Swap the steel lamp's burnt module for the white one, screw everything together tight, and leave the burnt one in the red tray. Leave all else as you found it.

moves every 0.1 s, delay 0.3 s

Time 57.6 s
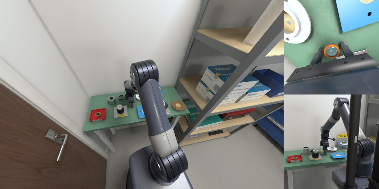C547 R479673380500600500516500401059e503554325

hold
hold
hold
hold
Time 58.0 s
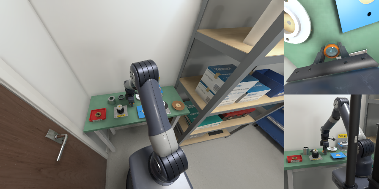C547 R479673380500600500516500401044e503554325

hold
R500489499
R499476498
R493465493
R485458486
R475462478
R469473472
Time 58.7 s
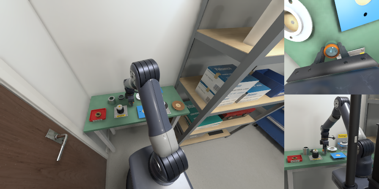C547 R479668380500600500516500401044e503552323

R467484470
R468492472
R477500479
R485504486
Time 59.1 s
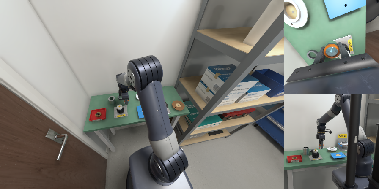C547 R468653371501600500516500401044e502544312

R494503494
hold
hold
hold
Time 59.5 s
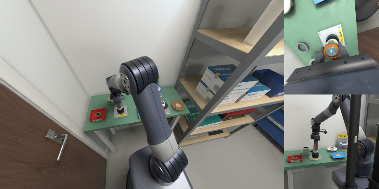C547 R457652362501600500516500401044e498543307

R501500500
R501501500
R501502499
R501503499
R501503500
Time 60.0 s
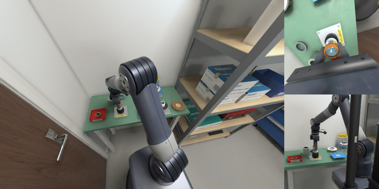C547 R457653362500600500516500401044e497543307

R501503500
R501503500
R501503499
hold
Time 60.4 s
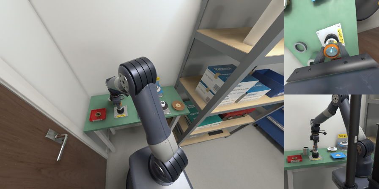C547 R457654362500600500516500401044e497544308

hold
R501499500
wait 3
R501499499500500500513
hold
hold
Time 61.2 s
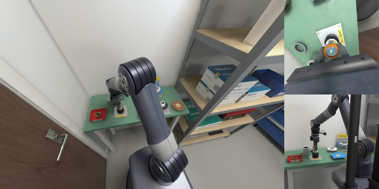C547 R457655362500600500516500401044e497544308

hold
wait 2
R501489500500500500506
R501478499500498501513
R501472500501492501500
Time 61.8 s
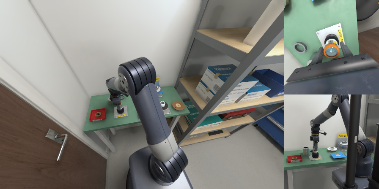C547 R457655362501600500516500401057e497544308

R498474503500484500506
R488483513500473500500
R478495524500465500500
R470506532500463499500
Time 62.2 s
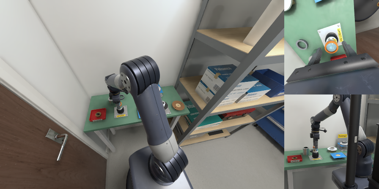C547 R457647362500600500521501402070e499542305

R466514537500463500500
R468520535500470500500
R474522530501479501500
R482520520501489501500
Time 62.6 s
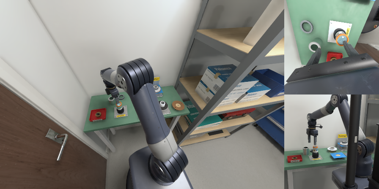C547 R448644372501600500564500423076e494547311

R491516511
R497508503
hold
hold
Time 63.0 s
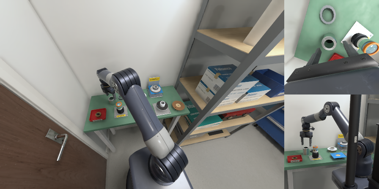C547 R436653384501600500586499449076e484563322

R501499500
R501501500
R502510499
R501519499
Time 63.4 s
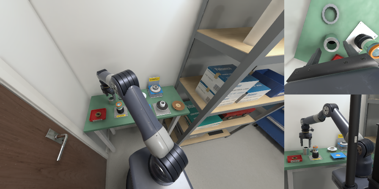C547 R435655386500600500586500449076e483564323

R501523500
R501521500
R502513499
R501505499
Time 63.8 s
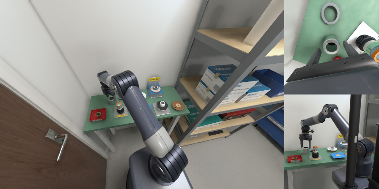C547 R435660386500600500586500448076e482566325

hold
hold
R501499499500499500472
hold
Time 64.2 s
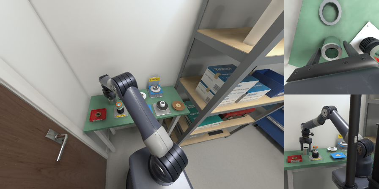C547 R435667386500600500586500448076e481569326

R501499500500500500500
hold
hold
hold
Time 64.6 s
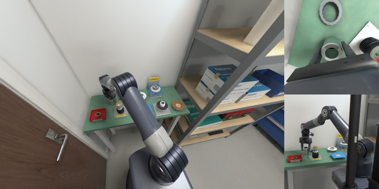C547 R435667386500600500586500449062e481569326

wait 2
R501492499
R502485499
R503475498
R504468496500499500500
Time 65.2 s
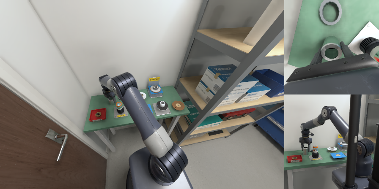C547 R435666386500600500586500449058e481569326

R507464492500494500500
R510464489500487500500
R515467485500478500500
R518470481500472500500
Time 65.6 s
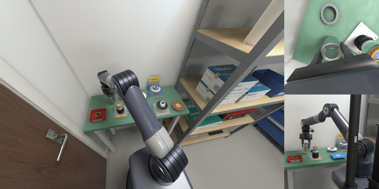C547 R436656385500600500587500450058e483565323

R521475477500470500500
R523480475500469500500
R525485474500469500500
R525489474500470500500
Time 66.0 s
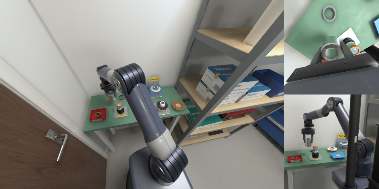C547 R443641376500600500599500489058e491550314

R522494477500476500500
R518498481500483500500
R512501487500491500500
R508502492
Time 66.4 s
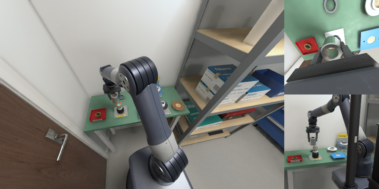C547 R452637367500600501596500528058e498543306

hold
R502499499500500500500
hold
hold
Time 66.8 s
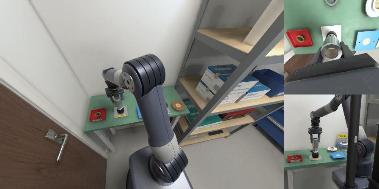C547 R457638361500600500592500539058e502539302

R501506499
R500515499
R500520500
R501521500
R501520500
R501517499
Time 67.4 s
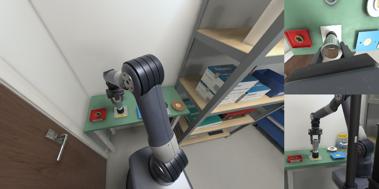C547 R456643361500600500592500539058e500541304

R501512499
R501507499
R501505500
R501503500
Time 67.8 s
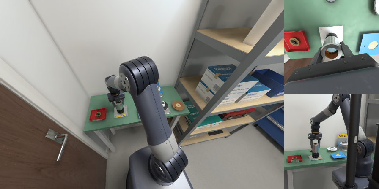C547 R456651361500600500592500539058e498543306

R501501499
hold
hold
R501501500500508500500
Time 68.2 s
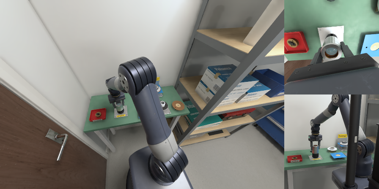C547 R456654362500600500592500539058e497544308

R501501500500518500500
R501501500500534500500
R501501500500548500500
R501501500500554500500
R501501500500555500500
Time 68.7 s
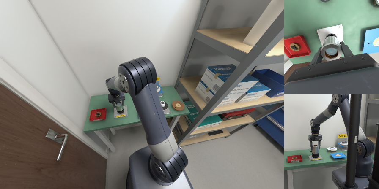C547 R456654362500600500598500521058e497544308

R501501500500556501500
R501501500500555501500
R501501500500556501500
R501501500500555501500
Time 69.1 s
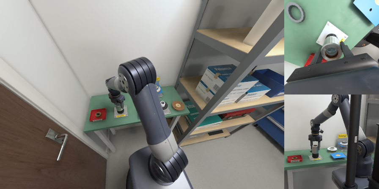C547 R456654362501600500583500444058e497544308

R501501500500555501500
R501501500500555501500
R501501500500555501500
R501501500500556500500
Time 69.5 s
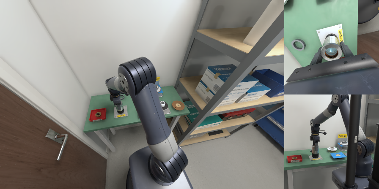C547 R456654362501600500515500401058e497544308

R501501499500555500500
R501501499500555500500
R501501499500556500500
R501501499500555500500
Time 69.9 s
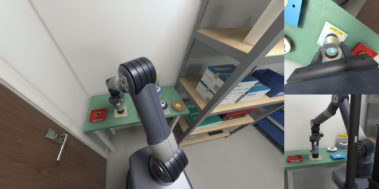C547 R456654362500600500437500422058e497544308

R501501499500556500500
R501501499500555500500
R501501499500555500500
R501501499500556500500
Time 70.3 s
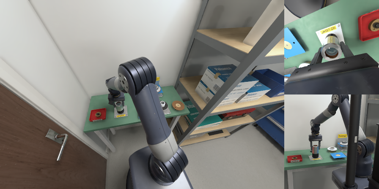C547 R456654362500600500400500496058e497544308

R501501499500556500500
R501501499500556500500
R501501499500555500500
R501501499500555501500
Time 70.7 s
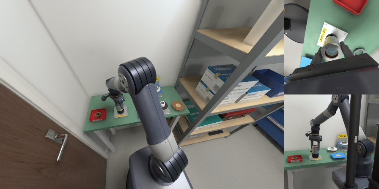C547 R456654362501600500429500571058e497544308

R501501499500555501500
R501501500500554500500
R501501500500545500500
R501502500500534500510
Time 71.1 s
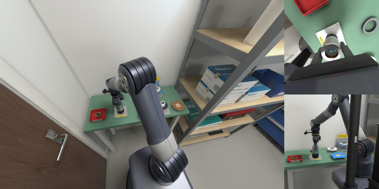C547 R456654362500600500504500600058e497544308

R501502500500520500507
hold
hold
R501499499500499500500
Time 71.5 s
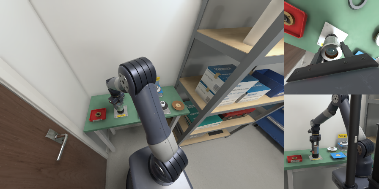C547 R456655362500600500562500579067e497544308

R501499499500492500500
R501499499500482500500
R501499499500467500500
R501499499500453500500
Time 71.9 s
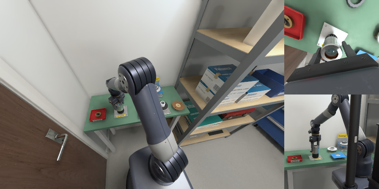C547 R456655362500600500561500580068e497544308

R501499500500446500500
R501499500500446500500
R501499500500445500500
R501499499500445500500
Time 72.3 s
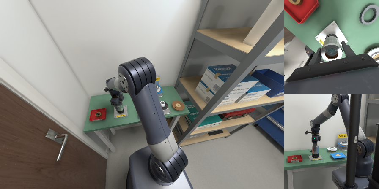C547 R456655362501600500509500600065e497544308

R501499499500446501500
R501499500500445501500
R501499500500446500500
R501499499500446500500
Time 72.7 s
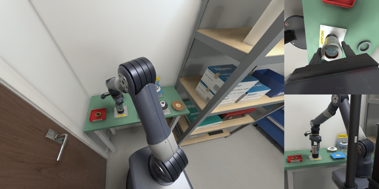C547 R456655361500600500432500573065e497544308

R501499499500446500500
R501499500500445500500
R501499500501445500500
R501499500501446500500
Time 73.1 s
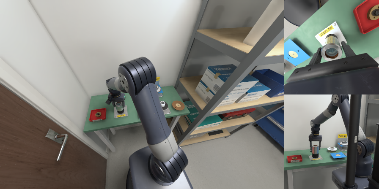C547 R456655361500600500400500499065e497544308

R501498499500446500500
R501499499500445500500
R501499500500445500500
R501499500500446500500
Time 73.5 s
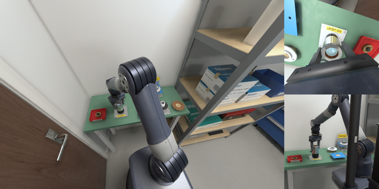C547 R456654362500600500441500419065e497544308

R501499499500445500500
R501499499501447500500
R501499500501452500500
R501499500500460500500
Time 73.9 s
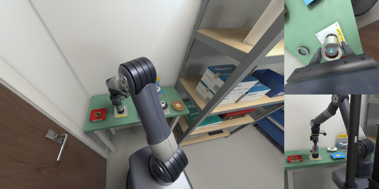C547 R456654362500600500511500401065e497544308

R501499499500477500500
R501499499500493500500
R501499500500499500500
R501499500500500500483
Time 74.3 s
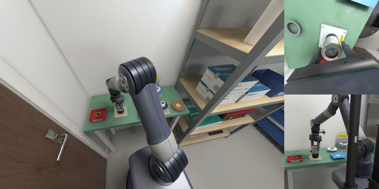C547 R456654362500600500570500429065e497544308

hold
hold
hold
hold
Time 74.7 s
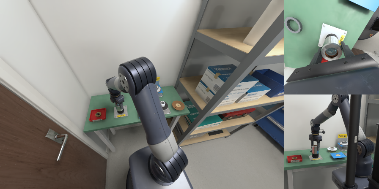C547 R456654362500600500571500430057e497544308

hold
R501500499500508500500
R501500499500519500500
R501500499500534500500
R501500499500547500500
R501500499500553500500
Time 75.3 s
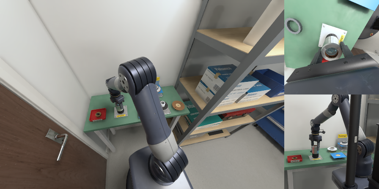C547 R456654362500600500567500426057e497544308

R501500499500555500500
R501500500500555500500
R501500500500555500500
R501500500500554500500
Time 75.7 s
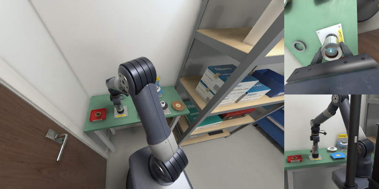C547 R456654362500600500499500400057e497544308

R501500500500555500500
R501500500500555500500
R501500500500554500500
R501500500500554500500
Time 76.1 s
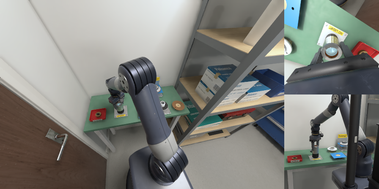C547 R456654362500600500425500434057e497544308

R501500500500555500500
R501499500500555500500
R501499500500554500500
R501499500500554500500
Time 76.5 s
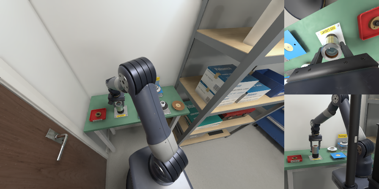C547 R456654362500600500401500511057e497544308

R501499500500554500500
R501499500500554500500
R501499500500555500500
R501499500500555500500
